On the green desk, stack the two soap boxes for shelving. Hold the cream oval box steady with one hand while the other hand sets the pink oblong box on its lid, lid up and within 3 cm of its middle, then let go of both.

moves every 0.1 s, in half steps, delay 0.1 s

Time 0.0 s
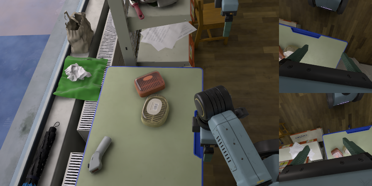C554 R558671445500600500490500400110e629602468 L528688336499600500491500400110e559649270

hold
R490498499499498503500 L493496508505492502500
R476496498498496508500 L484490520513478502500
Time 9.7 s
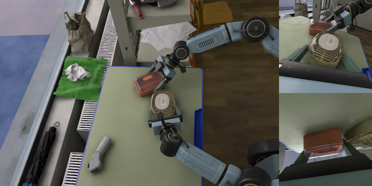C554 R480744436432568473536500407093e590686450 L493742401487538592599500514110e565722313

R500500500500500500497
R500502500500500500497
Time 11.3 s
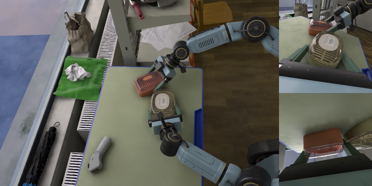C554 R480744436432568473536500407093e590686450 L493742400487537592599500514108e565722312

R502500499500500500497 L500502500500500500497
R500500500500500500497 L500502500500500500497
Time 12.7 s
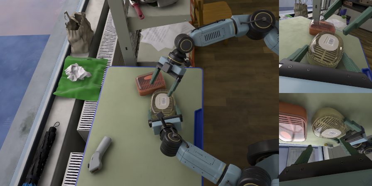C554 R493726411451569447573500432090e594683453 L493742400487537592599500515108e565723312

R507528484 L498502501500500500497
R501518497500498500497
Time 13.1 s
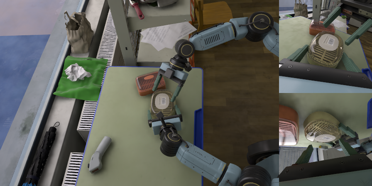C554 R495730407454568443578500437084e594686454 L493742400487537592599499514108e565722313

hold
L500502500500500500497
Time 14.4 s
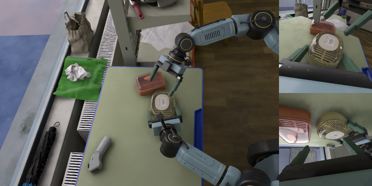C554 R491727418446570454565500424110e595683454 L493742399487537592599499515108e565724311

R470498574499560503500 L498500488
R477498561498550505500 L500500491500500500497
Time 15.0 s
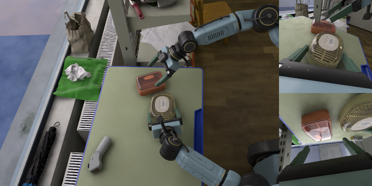C554 R484726434429568481525500403110e597674452 L493742397487537592599499515108e564726307

R499500498 L500500500500500500497
L500500500500500500497
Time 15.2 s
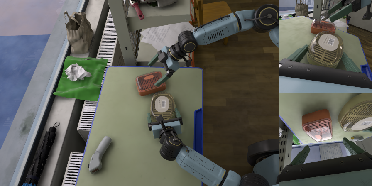C554 R484726434429568482525500403110e597674451 L493742397486537592599499515108e564726307

L500500500500500500497
R497502499 L500500500500500500497
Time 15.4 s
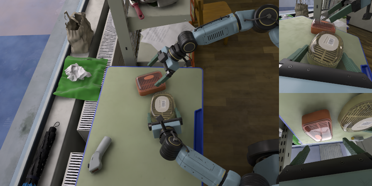C554 R484726434429568482525500403110e597674451 L493742397487537592599499515108e564726307

R486514503 L500500500500500500497
R472530507 L500500500500500500497
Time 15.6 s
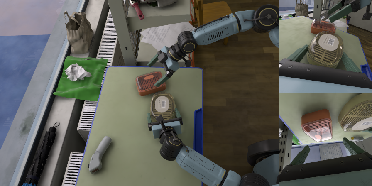C554 R483727434429568482525500403110e596675451 L493742397487537592599499515108e564726307

R470540508
R476544506 L500500500500500500497
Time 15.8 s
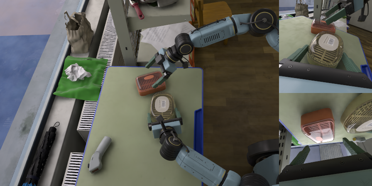C554 R480731434429568482525500403110e594677450 L493742397487537592599499515108e564726307

R486546503 L500500500500500500497
R496546500501500502497
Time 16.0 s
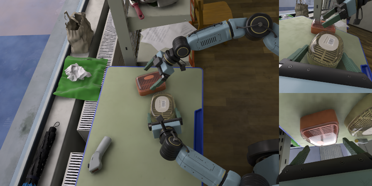C554 R478736435429568482525500403110e591682449 L493742397486537592599499515108e564726307

R500540500 L500500500500500500497
R501536502500502500497e494508497 L500500500500500500497
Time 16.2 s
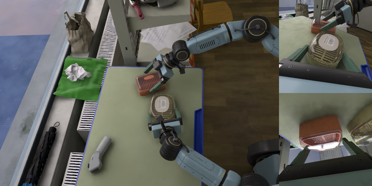C554 R478740435429568482525500403107e590684449 L493742397486537592599499515108e564726307

R501520502e494500494
R500506500500500500497 L500500500500500500497
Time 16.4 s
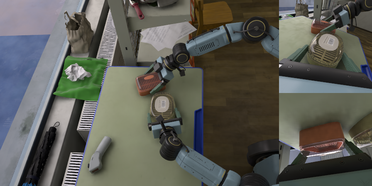C554 R478744435429568482524500403104e590685449 L493742397486537592599499515108e564726307

L500500500500500500497
R500500500500500500497
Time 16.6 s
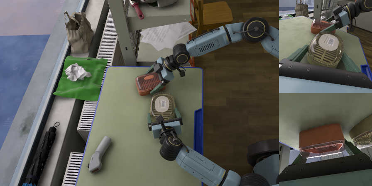C554 R478744435429568482524500403101e589685449 L493742397486537592599499515108e564726307

L500500500500500500497
R500500500500500500497
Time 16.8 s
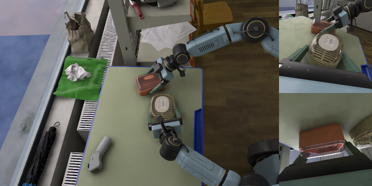C554 R478744435429568482524500403098e589685449 L493742397487537592599499515108e564726307

hold
R501500502500500500497
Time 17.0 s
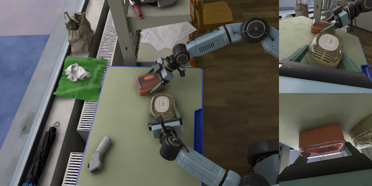C554 R478744435429568482524500403095e589685449 L493742397486537592599499515108e564726307

hold
R500500500500500500497
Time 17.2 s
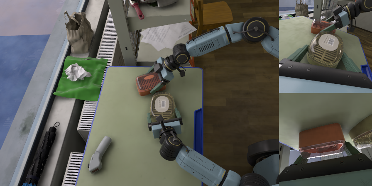C554 R478744435429568482524500403094e589685449 L493742397486537592599499515108e564726307

hold
R500500500500500500497
R500500500500500500497 L500500500500500500497
R500500500500500500497
R500500500500500500497 L500500500500500500497
R500500500500500500497 L500500500500500500497
R500500500500500500497
R500500500500500500497
R500500500500500500497 L500500500500500500497
R500500500500500500497 L500500500500500500497
L500500500500500500497
R500496500 L500500500500500500497
R500476500 L500500500500500500497
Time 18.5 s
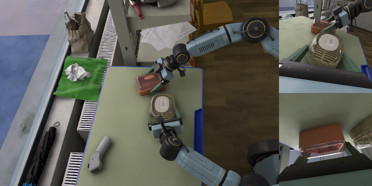C554 R478744435429568482524500403093e589685449 L493742397486537592599499515108e564726307

R499454498 L500500500500500500497
R499436498e510480501 L500500500500500500497
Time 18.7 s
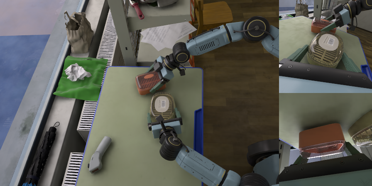C554 R478741435429568482524500403093e590684449 L493742397487537592599499515108e564726307

R502432495500498500500
R509436479501488497500
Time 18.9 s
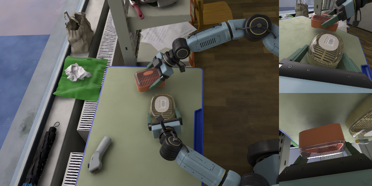C554 R478734435429568482524500403093e591682449 L493742397487537592599499515108e564726307

R519448453502476495500
R529470429502464495500
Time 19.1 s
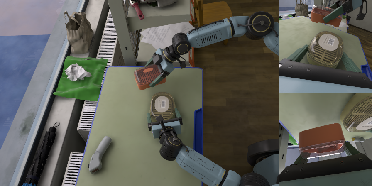C554 R479727432431569478530500405093e592680449 L493742397487537592599499515108e564726307

R535492411503456496500 L502500499500500500497
R537502406499452498500
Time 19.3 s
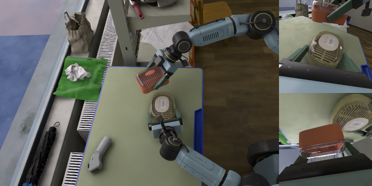C554 R483725423436571469544500410093e593679449 L493742397487537592599499515108e564726308

R539502405498452501500 L500500500
R535506416497456504500
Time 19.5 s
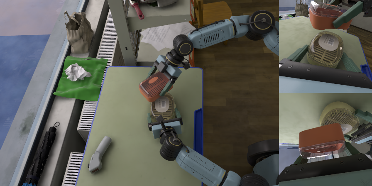C554 R488725410445570455563500422093e592681451 L493742397486537592599499515108e564727307

R531514428496462505497 L500500500500500500497
R518524458497478502497e493512499
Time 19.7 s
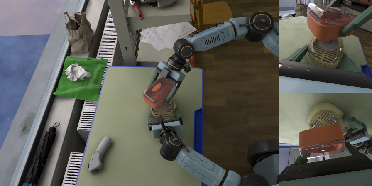C554 R491726404449569449571501430093e592682451 L493742397487537592599499515108e564726307

R506530485498492501497e495502496 L500500500
R501526497500498500497e498500497 L500500500500500500497
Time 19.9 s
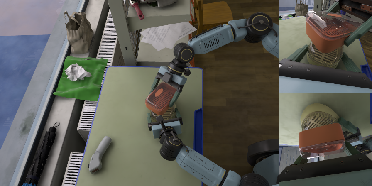C554 R492729400452568445576500435093e591684451 L493742397487537592599499515108e564726307

R500518500e499502498
Re499500498 L500500500500500500497
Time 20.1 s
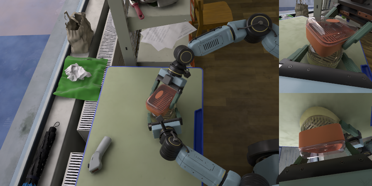C554 R492732400452568444576500435093e591684450 L493742397487537592599499515108e564726307

R500504500
L500500500500500500497
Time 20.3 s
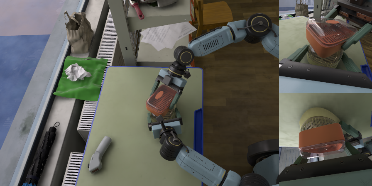C554 R492732400452568444576500435093e591684451 L493742397486537592599499515108e564727307

hold
R500502500500500500517
hold
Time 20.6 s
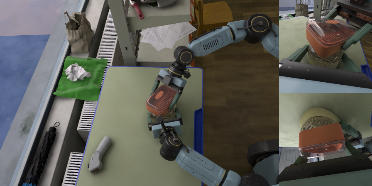C554 R492732400452568444576500435094e591684451 L493742397486537592599499515108e564727307

L500500500500500500497
R498500501 L500500500500500500497
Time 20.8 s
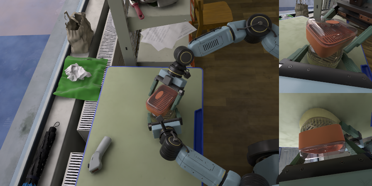C554 R492732400452568444576500435110e591685451 L493742397487537592599499515108e564727307

R498496501
R500478500
R502454499
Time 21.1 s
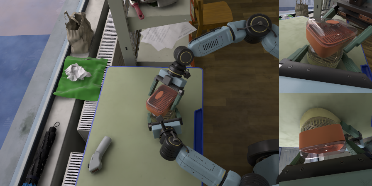C554 R492732400452568444576500435110e591685451 L493742397487537592599499515108e564726307

R504438500
R511430499
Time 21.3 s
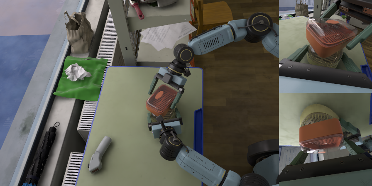C554 R492725400452568444576500435110e592681450 L493742397487537592599499515108e564726307

R525428500
R538432499e533470518
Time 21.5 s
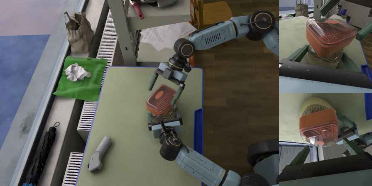C554 R494717400452568444576500435110e594677450 L493742397487537592599499515108e564726307

R537446500
R527464499 L500500500500500500510
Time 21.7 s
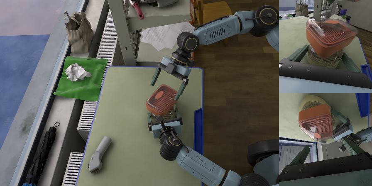C554 R498710400452568444576500435110e598675453 L493742397486537592599499515108e564726307

R513480499 L500494500
R504494500 L500488496
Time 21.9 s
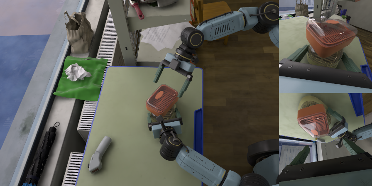C554 R500708400452568444576500435110e599674453 L493742397487537592599499515110e564726307

L502490478
L506490458
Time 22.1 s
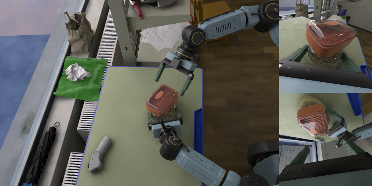C554 R501707400452568444576500435110e600673453 L493741396486537592599499515110e564726307

L512484443
L518470437
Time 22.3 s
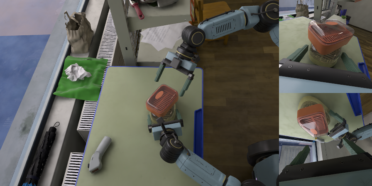C554 R501707400452568444576500435110e600673453 L494740392486537592599499515110e563730301

L525456438
L527448441498502501500
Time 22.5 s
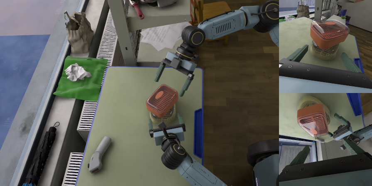C554 R501707400453568444576500435110e599673453 L495737385486537592599500515110e562733292

L523456455
L516468471
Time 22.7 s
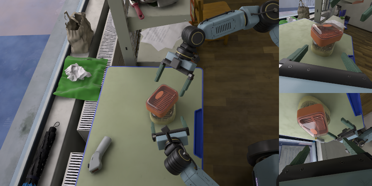C554 R501707400453568444576500435110e599673453 L498731379486538592599500515110e562733284

L508484486
hold
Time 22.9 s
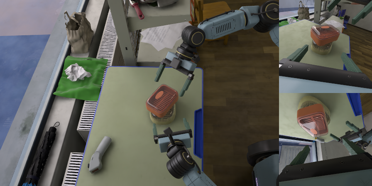C554 R501707400453568444576500435110e599673453 L500728375486538591599500515110e562733280

L500500500
hold
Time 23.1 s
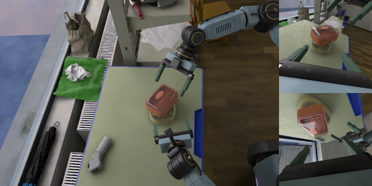C554 R501707400453568444576500435110e599673453 L501727375486538592599500515110e562733280

hold
hold
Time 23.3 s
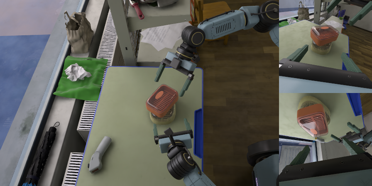C554 R501707400453568444576500435110e599673453 L501727375487538592599500514110e562733280

hold
hold
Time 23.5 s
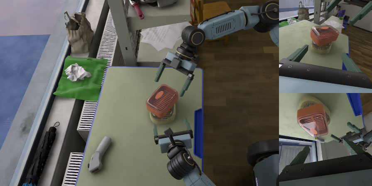C554 R501707400453568444576500435110e599673453 L501727375487538592599500514110e562733280

hold
hold
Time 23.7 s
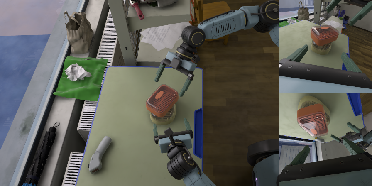C554 R501707400453568444576500435110e599673453 L501727375487538592599500514110e562733280

done
